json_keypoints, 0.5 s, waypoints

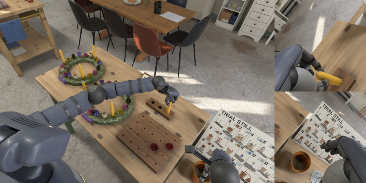R 470 -364 216, 0 0 -100, 100 0 0, 96, tips 15 -12 123, 21 106 124, 4 106 125, -13 107 122, -28 104 102. L 731 -44 91, 0 0 -100, -92 40 0, 6, tips 15 -31 124, 16 -60 125, 7 -44 72, -10 -40 64, -21 -39 58. Base. Camera 104 -287 869, 53 42 -73, 65 -76 4
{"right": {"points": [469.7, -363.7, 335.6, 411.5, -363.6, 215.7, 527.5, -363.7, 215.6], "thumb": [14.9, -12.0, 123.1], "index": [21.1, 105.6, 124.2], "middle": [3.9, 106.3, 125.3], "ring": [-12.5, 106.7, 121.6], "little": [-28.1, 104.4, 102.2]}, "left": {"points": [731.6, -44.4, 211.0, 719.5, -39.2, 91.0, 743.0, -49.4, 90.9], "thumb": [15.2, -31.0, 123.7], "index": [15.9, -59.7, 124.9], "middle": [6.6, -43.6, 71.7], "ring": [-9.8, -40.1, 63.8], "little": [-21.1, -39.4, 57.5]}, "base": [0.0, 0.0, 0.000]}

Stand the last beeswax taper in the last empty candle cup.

{"right": {"points": [469.4, -363.7, 335.7, 411.4, -363.6, 215.8, 527.4, -363.7, 215.7]}, "left": {"points": [730.0, -32.4, 272.5, 720.6, -28.4, 152.5, 738.9, -36.4, 152.4], "thumb": [16.1, -38.8, 121.8], "index": [16.8, -52.7, 123.0], "middle": [6.6, -43.7, 67.0], "ring": [-9.7, -40.1, 59.0], "little": [-20.9, -40.2, 53.5]}, "base": [0.1, 0.0, 0.000]}
